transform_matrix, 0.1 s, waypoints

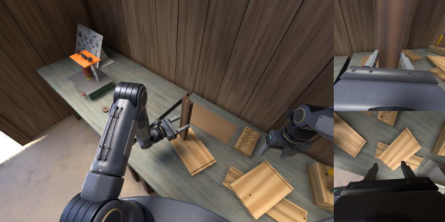R 392 -322 279, 0 0 -100, 0 -100 0, 66. L 556 32 172, 66 -75 1, -75 -66 0, 60. Base. Head 12 49. Camera 49 15 840, 64 14 -76, 21 -98 0
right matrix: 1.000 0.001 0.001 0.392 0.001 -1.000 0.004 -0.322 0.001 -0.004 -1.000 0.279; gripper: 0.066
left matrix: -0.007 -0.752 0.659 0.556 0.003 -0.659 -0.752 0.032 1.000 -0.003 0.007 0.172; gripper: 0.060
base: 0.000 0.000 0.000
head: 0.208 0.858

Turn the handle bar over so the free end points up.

right matrix: 1.000 -0.014 0.003 0.421 -0.014 -1.000 0.000 -0.331 0.003 0.000 -1.000 0.257; gripper: 0.048
left matrix: 0.003 -0.753 0.658 0.555 0.010 -0.658 -0.753 0.033 1.000 0.009 0.006 0.170; gripper: 0.049
base: 0.001 0.000 0.001
